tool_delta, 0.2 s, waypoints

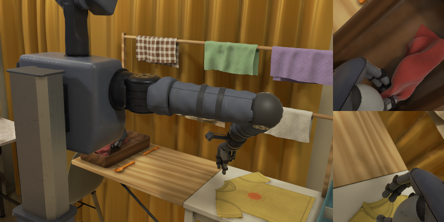R 242 568 1173, 0 100 0, -11 0 99, 30, tips 15 24 125, 23 69 125, 6 69 125, -10 40 66, -22 39 60. L -268 653 1581, -51 80 32, -67 -60 43, 1, tips 16 -40 123, 23 -55 125, 6 -56 124, -10 -43 56, -22 -42 51. Base. Camera 680, 1 28 96, 100 -4 0

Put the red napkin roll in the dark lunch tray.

R500500500500500500501t500500500i501501500m500500500r500500500l500500500 L500501500511499500514t499509501i500492500m500492501r500502507l501502506 B500500500
